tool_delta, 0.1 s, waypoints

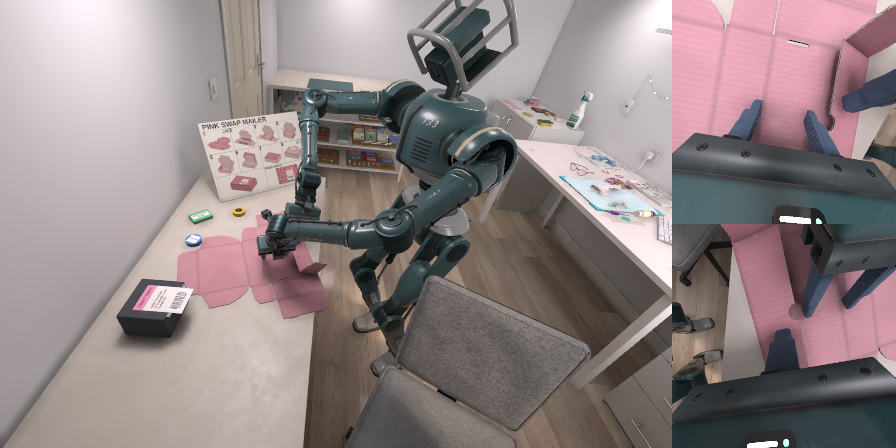R -64 699 805, -13 90 -42, -91 -28 -31, 0. L -130 713 747, -15 88 45, 95 0 31, 60. Base. Camera 1551, 6 61 79, 100 -10 0

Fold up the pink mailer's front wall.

R506483478488499495500 L494502509500499500501
